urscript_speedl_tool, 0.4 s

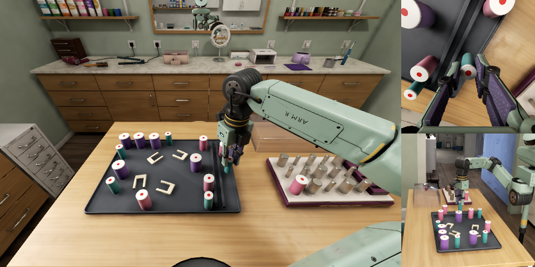R 94 385 344, 0 100 0, 88 0 47, 23. Base. Camera 473, 0 63 78, 100 0 0

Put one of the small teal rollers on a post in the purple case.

speedl(in_tool([-0.080, 0.115, -0.171, 0.00, 0.00, 0.00]), a=5)
rq_move(226)
set_base([0.000, 0.000, 0.000])
